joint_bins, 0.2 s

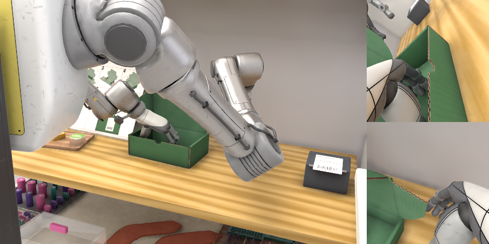R joints 23 37 -7 101 39 -79 45, 674 -360 145, 0 38 -92, 96 -26 -11, 75, tips 11 5 134, 25 96 135, 6 97 135, -12 97 132. L joints 82 12 -123 63 16 4 65, 670 -146 19, 26 -3 -97, -9 99 -5, 66, tips 12 -10 133, 25 -91 136, 7 -92 135, -12 -93 132. Torso joints 829. Base. Camera -566 -444 540, 93 16 -31, 18 -98 3

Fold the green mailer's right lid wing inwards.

122 126 127 141 124 122 136 184 128 128 128 128 128 128 128 128 128 128 128 128 128 128 128 129 128 127 128 173 128 128 129 128 128 128 128 128 128 128 128 128 128 128 128 128
